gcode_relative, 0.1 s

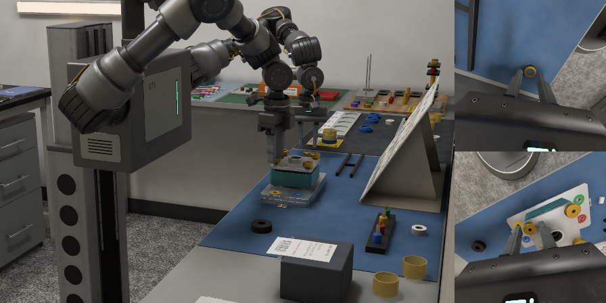R 441 16 105, 0 0 -100, 18 98 0, 35. L 427 392 42, 0 0 -100, -98 -20 0, 32. Base. Camera 908 -1486 566, -36 89 -28, 93 37 0

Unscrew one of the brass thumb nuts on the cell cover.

T1 G91 G1 X0.0 Y0.0 Z0.0 A0.0 B0.0 C-12.0 S35.0
